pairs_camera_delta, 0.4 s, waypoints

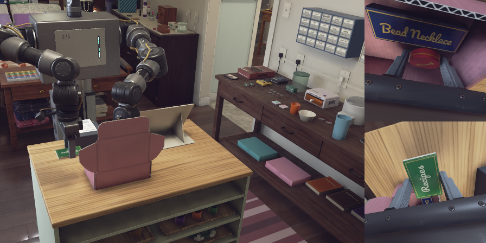R -387 98 1270, -7 90 43, -47 -41 78, 55. L -185 181 1341, 6 98 18, 90 -13 42, 61. Base. Camera 771, 7 -90 -43

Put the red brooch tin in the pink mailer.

R: position x=+0 y=-1 z=+0 rotation rx=+0.0 ry=+0.0 rz=+0.1 grip=-10 | L: position x=+0 y=-38 z=-11 rotation rx=-0.1 ry=+0.4 rz=+0.2 | base forward=+0 left=+0 turn_left=+0.0
